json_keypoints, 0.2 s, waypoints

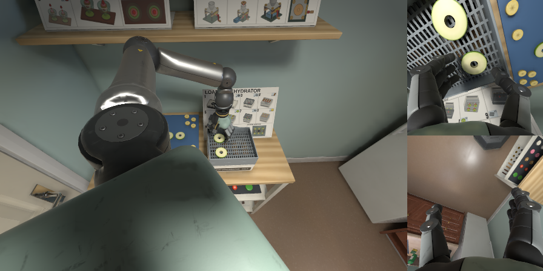R 490 -272 459, 0 0 -100, 0 100 0, 126, tips 0 -75 145, 23 74 147, 0 74 147, -23 74 147. L 428 442 153, 0 0 -100, -50 87 0, 69, tips 0 41 145, 23 -45 146, 0 -46 147, -23 -39 146. Base. Head 58 52. Camera 96 65 783, 32 52 -79, 85 -53 0
{"right": {"points": [490.4, -271.5, 579.0, 490.1, -344.7, 459.0, 490.1, -198.6, 458.9], "thumb": [0.0, -75.3, 145.1], "index": [23.0, 73.6, 146.7], "middle": [0.0, 73.6, 146.7], "ring": [-23.0, 73.6, 146.7]}, "left": {"points": [427.2, 442.0, 273.1, 405.6, 481.2, 153.2, 449.9, 403.6, 153.1], "thumb": [0.0, 40.9, 145.3], "index": [23.0, -45.0, 146.5], "middle": [0.0, -46.1, 146.7], "ring": [-23.0, -39.2, 146.4]}, "base": [0.0, 0.0, 0.000], "head": [1.008, 0.910]}

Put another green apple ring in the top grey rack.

{"right": {"points": [490.1, -271.8, 579.0, 489.8, -344.9, 459.1, 489.8, -198.8, 459.0]}, "left": {"points": [403.1, 456.4, 308.1, 384.9, 496.4, 188.1, 422.1, 417.3, 188.0], "thumb": [0.0, 42.7, 145.2], "index": [23.0, -41.0, 146.5], "middle": [0.0, -42.1, 146.7], "ring": [-23.0, -40.6, 147.2]}}
